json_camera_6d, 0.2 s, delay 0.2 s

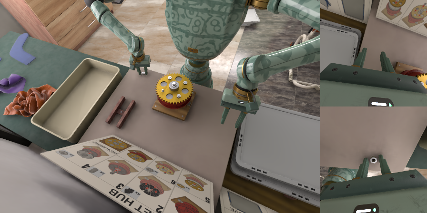R -104 -208 981, 8 49 87, -99 -4 12, 30. L 259 58 594, -7 80 60, -93 -27 25, 40. Base. Camera 755, -9 -49 -87
{"right": {"position": [-0.104, -0.208, 0.981], "rotation": [-0.092, 0.872, -0.481, -0.992, -0.039, 0.118], "gripper": 0.030}, "left": {"position": [0.259, 0.058, 0.594], "rotation": [-0.359, 0.539, -0.762, -0.931, -0.266, 0.250], "gripper": 0.040}, "base": [0.000, 0.000, 0.000]}

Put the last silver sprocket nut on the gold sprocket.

{"right": {"position": [-0.104, -0.206, 0.984], "rotation": [-0.090, 0.872, -0.480, -0.992, -0.037, 0.119], "gripper": 0.000}, "left": {"position": [0.260, 0.058, 0.594], "rotation": [-0.359, 0.539, -0.762, -0.931, -0.266, 0.250], "gripper": 0.040}, "base": [0.000, 0.000, 0.000]}
